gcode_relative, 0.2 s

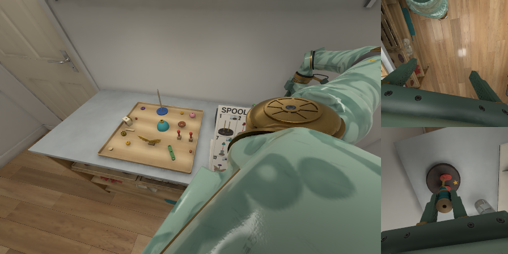R 12 -791 145, -1 0 -100, -40 91 1, 26. L 349 264 326, 0 0 -100, 0 100 0, 110. Base. Head -55 48. Camera 111 -65 554, 38 -55 -74, -82 -57 0

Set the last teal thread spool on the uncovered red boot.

T1 G91 G1 X-2.2 Y-1.0 Z-3.6 A0.0 B0.0 C0.0 S19.9
